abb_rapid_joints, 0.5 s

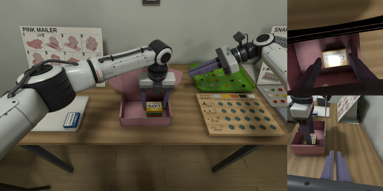R joints 65 33 -46 39 109 -87 -85, 627 -215 955, 11 81 -58, 99 -14 -1, 8. L joints 77 -4 -85 56 76 -88 61, 519 -48 866, 0 0 -100, 2 -100 0, 79. Torso joints 383. Base. Head 0 49. Camera 148 0 1349, 66 0 -75, 0 -100 0
T_ROB_R: MoveAbsJ [65.5,32.7,-45.8,39.1,108.6,-86.6,-85.0], vmax, fine, tool0;
T_ROB_R: g_MoveTo 8.0;
T_ROB_L: MoveAbsJ [77.4,-3.6,-85.1,56.4,76.2,-87.6,61.2], vmax, fine, tool0;
T_ROB_L: g_MoveTo 79.1;
Set_torso [382.8];
Set_base [0.0,0.0,0.0];
Set_head [0.0,48.8];

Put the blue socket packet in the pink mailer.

T_ROB_R: g_MoveTo 9.0;
T_ROB_L: MoveAbsJ [80.7,15.3,-83.3,77.5,80.5,-92.2,63.4], vmax, fine, tool0;
T_ROB_L: g_MoveTo 64.1;
Set_base [-0.2,0.0,0.0];
